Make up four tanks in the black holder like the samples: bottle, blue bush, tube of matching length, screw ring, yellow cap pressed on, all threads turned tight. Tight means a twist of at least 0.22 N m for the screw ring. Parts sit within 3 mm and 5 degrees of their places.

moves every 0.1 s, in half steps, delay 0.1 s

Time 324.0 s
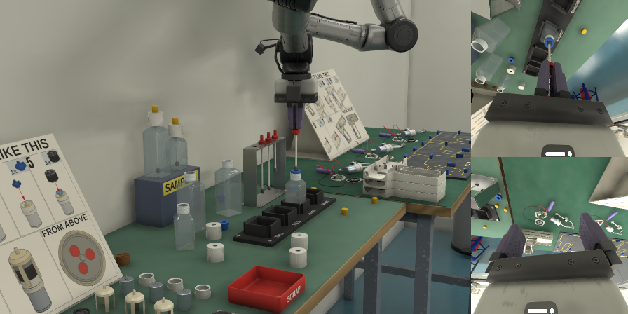C513 R544557737500600500515500599094e624522751 L538572631500600500597500476007e530490557

L500556500
L500570500
L500576500
L500568500
L500548500
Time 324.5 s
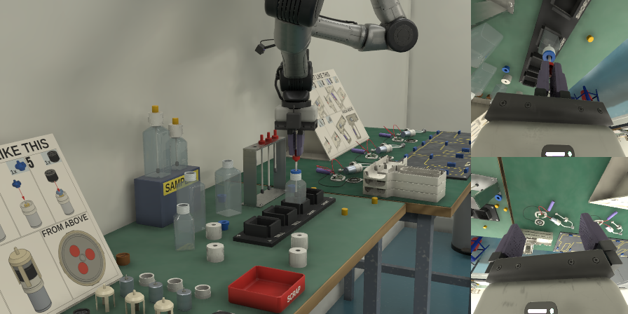C513 R544557737500600500515500599094e624522751 L538589631500600500597500476007e531496562

L500526500
L500510500
hold
hold
L500500500500498500540
L500500500500498500540
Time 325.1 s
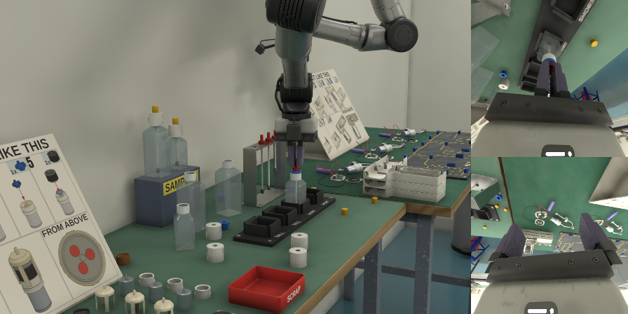C513 R544557737500600500515500599094e624522751 L538594631500600500597500476007e532500565

L500500500500500500540
L500500500500500500540
L500500500500500500540
L500500500500500500535
hold
